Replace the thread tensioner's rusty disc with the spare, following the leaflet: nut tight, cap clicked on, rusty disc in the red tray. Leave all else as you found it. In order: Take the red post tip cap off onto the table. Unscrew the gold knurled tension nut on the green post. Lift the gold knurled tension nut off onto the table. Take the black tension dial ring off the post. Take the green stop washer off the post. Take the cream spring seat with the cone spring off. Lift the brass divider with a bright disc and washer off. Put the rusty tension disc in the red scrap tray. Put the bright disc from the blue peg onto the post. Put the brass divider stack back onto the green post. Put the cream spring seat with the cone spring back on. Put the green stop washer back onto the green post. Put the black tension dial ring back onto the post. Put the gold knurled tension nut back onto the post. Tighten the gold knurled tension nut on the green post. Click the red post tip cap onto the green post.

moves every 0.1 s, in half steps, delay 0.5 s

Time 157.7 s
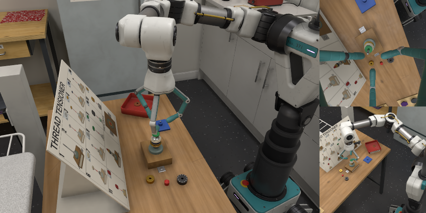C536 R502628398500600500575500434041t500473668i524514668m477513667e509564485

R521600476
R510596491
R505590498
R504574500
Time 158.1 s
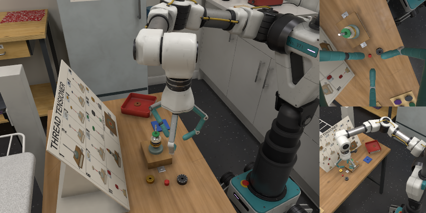C536 R515637382500600501575500434041t500473668i524514668m477513667e513567470

R503558499
R503536499
hold
hold
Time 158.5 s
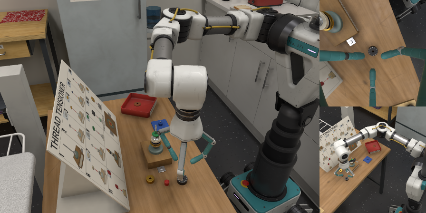C536 R517652379500600500575500433041t500473668i524514668m477513667e512575467

hold
hold
R504506502
R504514502
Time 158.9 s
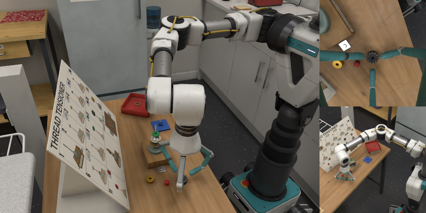C536 R517661378500600500575500434041t500473668i524514668m477513667e512579467

R504520502
R502520501
R502514501
hold
hold
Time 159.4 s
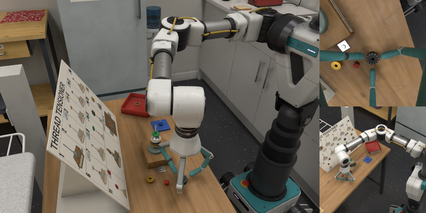C536 R517663379500600500575500434041t500473668i524514668m477513667e512580467

hold
hold
hold
R503500499
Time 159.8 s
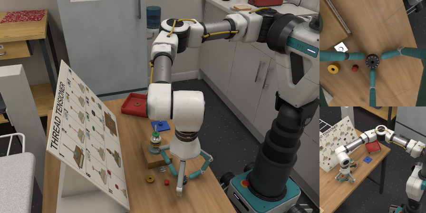C536 R517665379500600500575500434041t500473668i524514668m477513667e512581467

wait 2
Rt500506500i495497500m505498501
Rt500511500i491494500m509495501
Rt500502499i497498498m503499499
Rt500504498i494496497m506497497
Rt500506496i492496495m508495495
Rm507496497
Rt500505498
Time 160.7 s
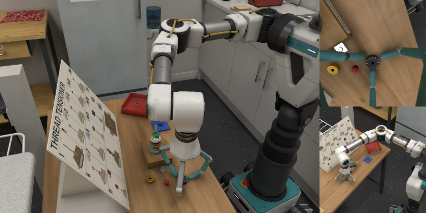C536 R517666379500600500575500433028t500480667i518511668m482511668e512582467

hold
hold
R503494499
R503488499
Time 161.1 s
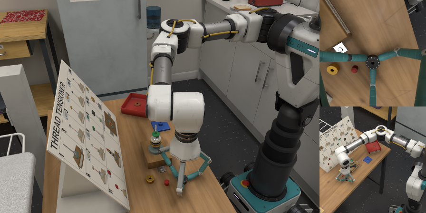C536 R517666379500600500575500434026t500481666i517510666m483510666e512582467

R503474499
R503458499
R503434499
R502412501
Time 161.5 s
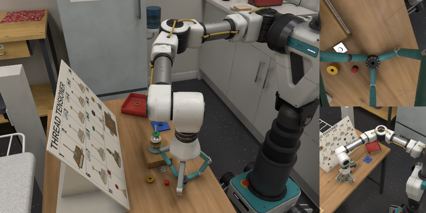C536 R517666379500600500575500434027t500481666i517510666m483510666e512582467

R501392503
R495380507
R485380520
R471390538
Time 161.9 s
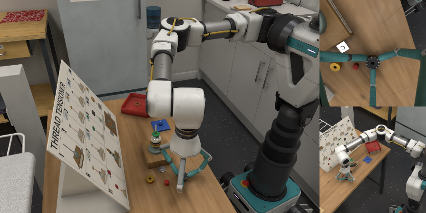C536 R517658379500600500575500434027t500481666i517510666m483510666e512579468

R453412561
R440436579
R432456591
R431468590
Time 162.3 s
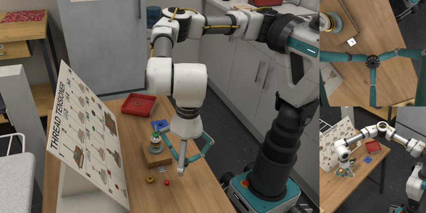C536 R515640381500600500575500434027t500481666i517510666m483510667e512570469

R441482580
R453494563
R471510540
R485520522
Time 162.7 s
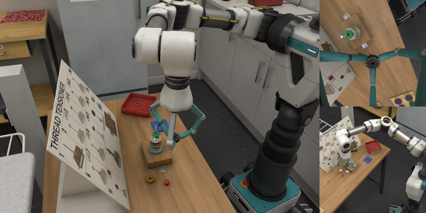C536 R507630391500600499575500433027t500481666i517510666m483510667e510564481

R494518509
R499510502
hold
hold
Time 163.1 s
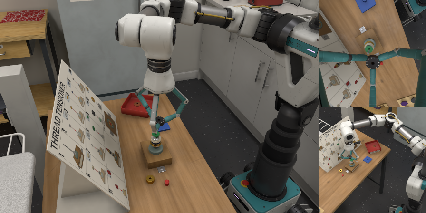C536 R497629403500600499575499434027t500481666i517510666m483510667e508564491

hold
R503500499
R502502501
R502504501
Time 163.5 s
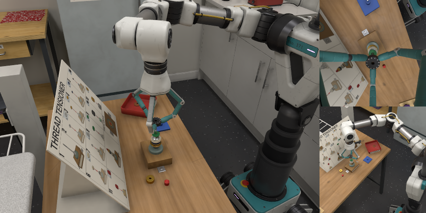C536 R497631404500600500575500434027t500481666i517510666m483510667e508566492

R502506501
R503508499
R504510500
R504508500
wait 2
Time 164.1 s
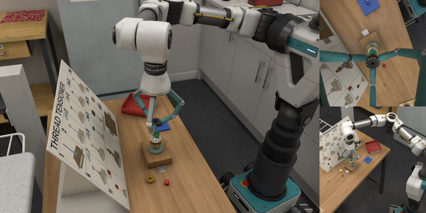C536 R497632404500600500575500434027t500481666i517510666m483510667e507566492

hold
R503508499
R503518499
R503530499
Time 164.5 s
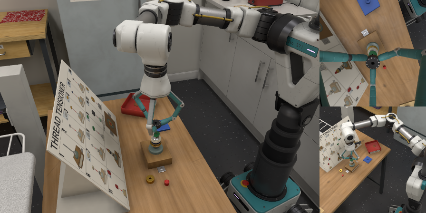C536 R497634404500600500575500434027t500481666i517510666m483510667e507567493

R503532499
R503528499
R502520501
R502512501
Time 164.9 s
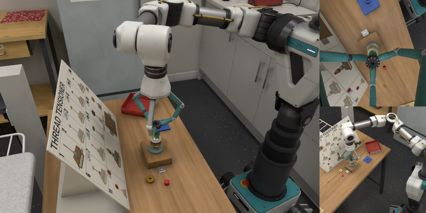C536 R497636404500600500575500434027t500481666i517510666m483510667e507568493

hold
hold
hold
Rt500503499i494498498m506497497
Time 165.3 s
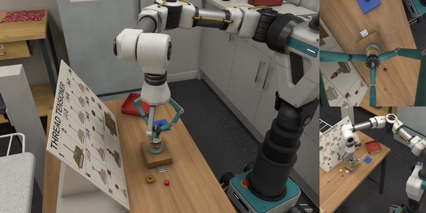C536 R497640404500600500575500433026t500481666i517510666m483510667e507570493

Rt500501499i498499499m502499499
Rt500499500i501500500m499500500
Rt500499500i501501500m499500500
Rt500498500i501501500m499501500
Rt500497500i502501500m498501500
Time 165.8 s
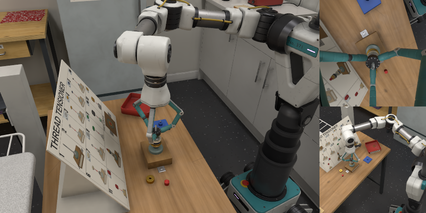C536 R497641404500600500575500434026t500481666i517510666m483510667e507571493

Rt500497500i503501500m497502500
Ri502501500
R504494500t500498500
R504482500t500498501i501501500
